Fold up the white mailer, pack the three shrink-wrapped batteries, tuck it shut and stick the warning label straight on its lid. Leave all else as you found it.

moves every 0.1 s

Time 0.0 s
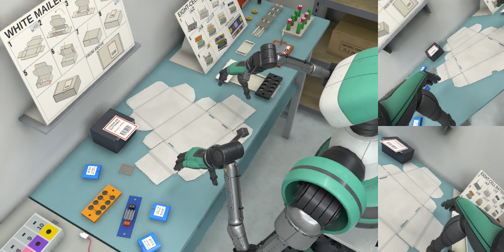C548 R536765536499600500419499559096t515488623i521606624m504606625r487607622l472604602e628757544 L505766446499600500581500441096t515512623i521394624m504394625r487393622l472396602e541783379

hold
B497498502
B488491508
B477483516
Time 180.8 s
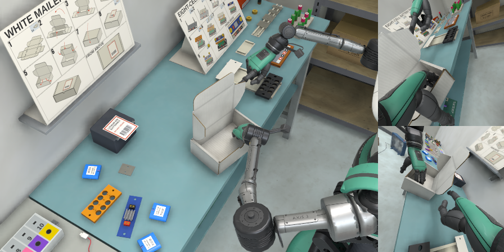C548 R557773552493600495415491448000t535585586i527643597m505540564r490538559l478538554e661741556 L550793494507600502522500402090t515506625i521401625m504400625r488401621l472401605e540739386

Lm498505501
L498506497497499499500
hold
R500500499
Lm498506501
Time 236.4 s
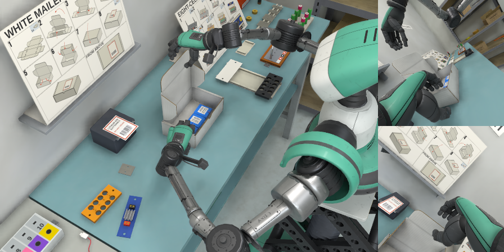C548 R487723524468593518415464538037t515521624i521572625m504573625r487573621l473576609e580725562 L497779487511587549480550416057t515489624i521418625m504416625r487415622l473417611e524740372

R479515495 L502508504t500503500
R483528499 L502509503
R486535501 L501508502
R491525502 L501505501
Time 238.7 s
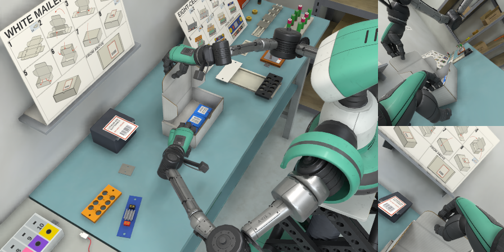C548 R481736523463591520417458537007t515534624i521555626m504556625r487555622l472558609e579732560 L497782488511586551480552417060t515490624i521416625m504415625r487415622l473417611e524743373

R512503494508500514500t500505500m500495500r500496500l500495500e511507510
R513505493509500516500t500505500i500499499m500496500e512508510
R512506493509500516500t501507498i499493497m500499499r500495500l500494500e511510508
R511507494508500516500t502515494i499488495m500499498l501498500e510511506 Lm500506500
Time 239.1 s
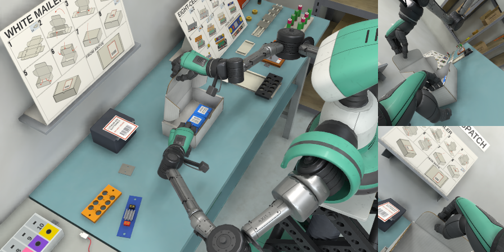C548 R486736521445577530429437531003t515535625i521554627m504551625r487551622l472553609e584735563 L497782488511586551480552417060t515490624i521416625m504415625r487415622l473417611e524743373

R509509495508500515500t503523490i498485493m500497497
R507511496507500514500i499488494l501499500 Lm500507501
R506513497507500513500i499489495r501497499l500499500
R506514497508500514500r501496498
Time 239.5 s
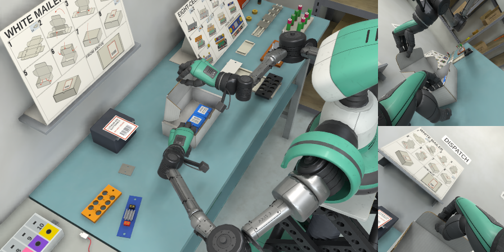C548 R490738519430560538444421523000t515537624i521550625m504551623r487549623l472553610e587740565 L497782488511586551480552417060t515490624i521416625m504415625r487415622l473417611e524742373

R505516497508500514500
R504518498508500515500t502519493m501497499r501494497l501497499e505511500 Lm500507500
R503520499507500515500e503511499
R501521500507500514500 Lm500508500
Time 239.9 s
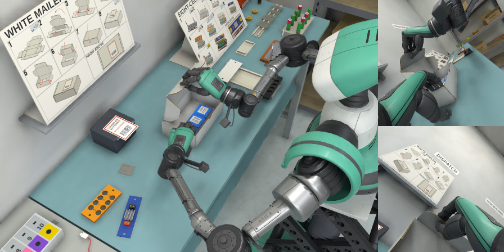C548 R493742517419539544463408512000t515538623i521551625m504551623r487549622l473551609e589744565 L497782488511586551480552417060t515490624i521416625m504415626r487415622l473417611e524743373

R499520500507500513500
R498519501508500512500
R497519501508500512500
R496519502507500512500
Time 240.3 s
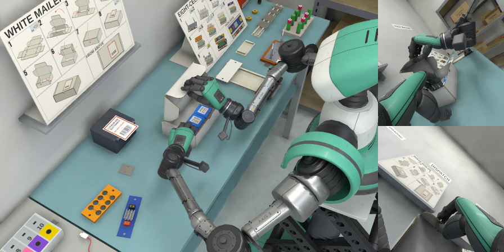C548 R493748517414517547481402501000t515538624i521551625m505550623r487548622l473550609e589749563 L497782488511586551480552417059t515490624i521416625m504415626r487415622l473417611e524743373

R496518502505499512500
R497512501 Lm500508499
R497507501500500502500
R497504501
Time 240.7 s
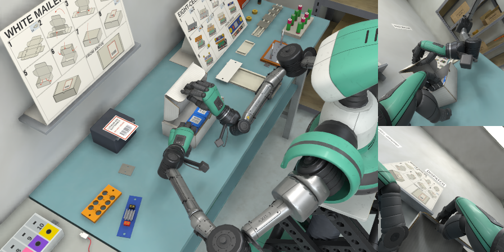C548 R493751517412505547493400496000t515537624i521551625m505550623r487548621l473550609e588752561 L497782489511586551480552417059t515490624i521416625m504416625r487415622l473417611e524743373

Lm501508500
Rt502515495i499492497m500498499r501498499
R498505501499500497500t501505499i500497499m500499500r500499500
R498506501498500495500t500499500i500501500m500501500r500501500l500501500e500497501
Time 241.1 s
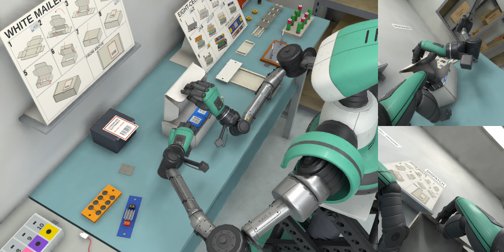C548 R493751517412505547492400496000t515536624i522552626m504551623r487548622l473550609e589752561 L497782489511586551480552417059t515490624i521416625m504416625r487415622l473417611e524743373

R499509500495500492500t500499500i500501500m500501500r500501500l500502500
R500511500492501489500t500499499i500501499m500502499r500502500l500503500
R500512500490501487500t500499499i500501499m500501499r500502500l500503500
R499511501490501487500t500497499i500505499m500504499r500505500l500506500 Lm500509500
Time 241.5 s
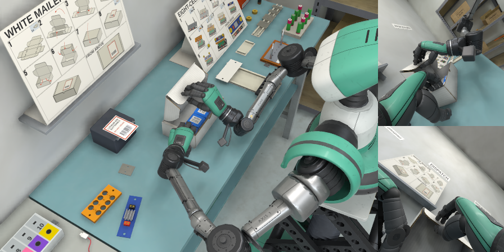C548 R494755516414521546480402506010t515531625i522556626m504556624r486552623l473553609e590752561 L497782489511586551480552417060t515490624i521416625m504415625r487415622l473417611e524743373

R498511501490501486500t500492499i500511499m500510500r501515498l498514500 L500507500
R497510502490501486500t500488499i500514498m500515500r501517498l499513501e500500501
R496508502490501486500t500491500i499515498m500513500r502516498e499498501
R496507502492501487500t500498500i498511498m500509500r501507500l500509500e499498501
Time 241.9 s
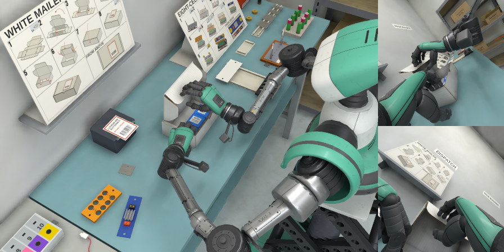C548 R494758516419539543465408518032t515522624i522569625m504571625r487567621l472566609e590753562 L497782489511586551480552417059t515490624i521416625m504416625r487415622l473417611e524743373

R497507502494501489500i498505499e500499500
R497506502495500490500i500497501m500498500e500499500
R497505502496500493500i501494502m500494500e500499500
R497505502t500501501m500492501 Lm499509499
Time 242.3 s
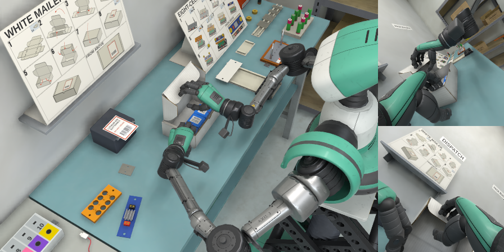C548 R493760516426555540452416526039t515523624i521575625m504578625r488571621l472573609e590752562 L497782489511586551480552417059t515490624i521416625m504416625r487415622l473417611e524743373

Ri500494500m500492500
R497503502i500494500m500494500
Ri500497500m500494499
Ri500499500m500495499 Lm500508500
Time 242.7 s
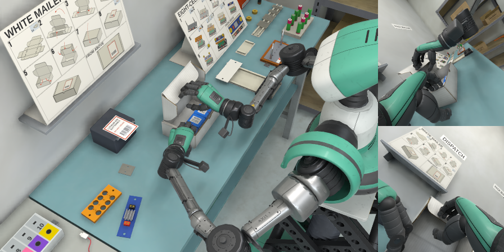C548 R493761517427555539451417526032t515523625i521570626m504571625r488571621l472573609e590752562 L497782489511586551480552417059t515490624i521416625m504417625r487415622l473417611e524743373

hold
Ri500499500m500500501
Rt500498500i500501500m500504501r499501500l500502500
R499500500499500498500t500492500i500508500m500510501r499507500l500508500
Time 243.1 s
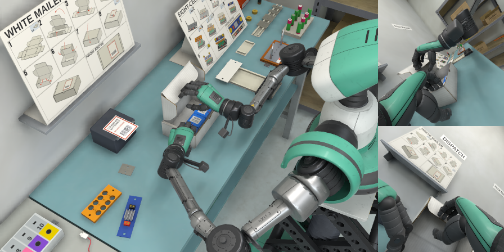C548 R493761517427556539451417526032t515523625i521570626m504570625r488572621l472573609e590752562 L497782489511586551480552417059t515490624i521416625m504416625r487415622l473416611e524743373

R500497499498500497500t500490500i500511500m500512500r500510500l501508500
R504490498497500494500m500513500l501507500 Lm500508501
R507484496496500492500m500510500l500504500
R509478496495500491500
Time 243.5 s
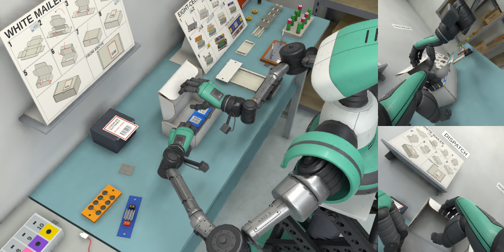C548 R495757515431562537445422530054t515514625i521581625m504584625r488581621l473582609e590751562 L497781489511585551479552417059t515490624i521416625m504416626r487415622l473416611e524743373

R510473495495500490500m500500499e493488501 Lm500508500
R509462498495501490500m500496500e490482501
R506454500495501490500m500495500e487479499
R500458503494500488500e487479496 Lm500508500
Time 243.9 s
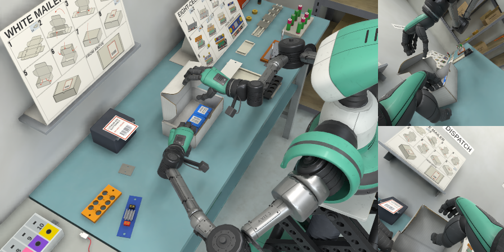C548 R500745514439573533436431535054t515513625i521581626m504583625r488581621l472583609e586744563 L497781489511585551479552417059t515490624i521416625m504416626r487415622l473416611e524743373

R494467505493500486500e486482494
R487474507492500485500e485483492
R482480509492500485500
R479486511492500485500
